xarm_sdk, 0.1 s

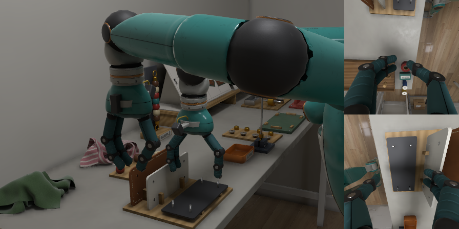R 397 204 99, -1 0 -100, 100 -2 -1, 95, tips 0 -57 145, 12 56 146, -12 56 146. L 408 438 200, 0 0 -100, -100 3 0, 20, tips 0 19 145, 12 -18 146, -12 -18 146. Base. Camera -17 1016 484, 49 -83 -27, -87 -50 -3
right.set_servo_cartesian([397.0, 203.7, 99.3, -179.4, 0.2, 88.8])
right.set_gripper_position(641)
right.move_thumb(0.0, -56.5, 145.5)
right.move_index(11.5, 55.6, 146.4)
right.move_middle(-11.5, 55.6, 146.4)
left.set_servo_cartesian([408.0, 437.7, 199.6, 179.7, 0.3, -91.5])
left.set_gripper_position(137)
left.move_thumb(0.0, 19.2, 145.3)
left.move_index(11.5, -18.3, 146.1)
left.move_middle(-11.5, -18.3, 146.1)
base.move(0.0, 0.0, 0.0)

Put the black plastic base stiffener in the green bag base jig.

right.set_servo_cartesian([397.7, 227.2, 90.3, -179.8, -0.3, 88.9])
right.set_gripper_position(642)
right.move_thumb(0.0, -56.7, 144.8)
right.move_index(11.5, 55.7, 146.3)
right.move_middle(-11.5, 55.7, 146.3)
left.set_servo_cartesian([407.8, 437.6, 199.8, 179.8, 0.2, -91.5])
left.set_gripper_position(135)
left.move_thumb(0.0, 18.5, 144.6)
left.move_index(11.5, -18.4, 146.1)
left.move_middle(-11.5, -18.4, 146.1)
